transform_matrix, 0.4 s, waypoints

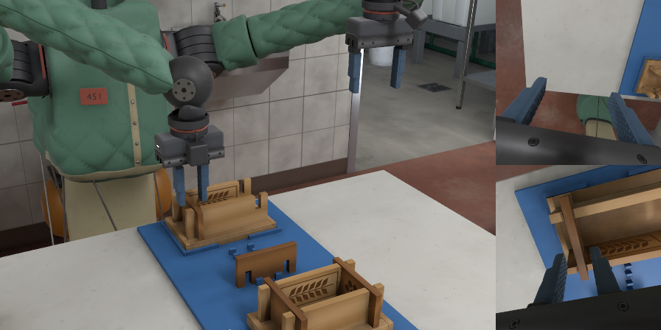R 703 62 99, 0 0 -100, -11 99 0, 30. L 699 419 269, 0 0 -100, 0 -100 0, 76. Camera 1665 -174 597, -86 31 -41, 34 94 0
right matrix: -0.994 -0.111 -0.001 0.703 -0.111 0.994 -0.001 0.062 0.002 -0.001 -1.000 0.099; gripper: 0.030
left matrix: 1.000 0.004 -0.002 0.699 0.004 -1.000 0.000 0.419 -0.002 0.000 -1.000 0.269; gripper: 0.076

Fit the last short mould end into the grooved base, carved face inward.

right matrix: -0.960 0.280 -0.006 0.744 0.280 0.960 0.001 0.079 0.006 0.000 -1.000 0.134
left matrix: 1.000 0.005 -0.002 0.699 0.005 -1.000 0.000 0.419 -0.002 0.000 -1.000 0.269
